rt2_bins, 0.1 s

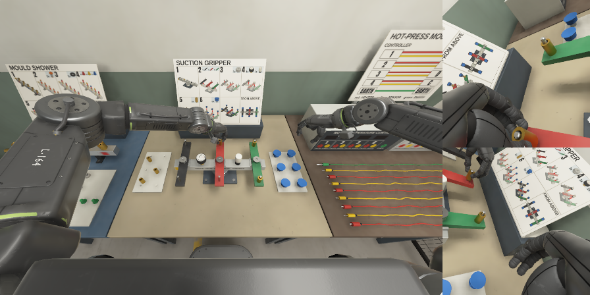R 508 -329 224, 0 1 -100, 77 64 0, 40, tips 13 13 105, 20 65 105, 5 66 105, -8 33 55, -18 32 50. L 562 3 136, 0 0 -100, -71 71 0, 11, tips 12 -28 105, 20 -51 105, 6 -52 105, -9 -36 47, -18 -35 43. Base. Head 0 52. Camera 129 -2 646, 61 0 -79, 0 -100 0

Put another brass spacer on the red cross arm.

0 128 128 128 128 128 128 128 128 128 128 128 128 128 128 128 128 128 128 128 128 128 128 128 128 126 128 128 128 255 128 128 128 128 128 128 128 128 128 128 128 128 128 128 128 128 128 128 128 128
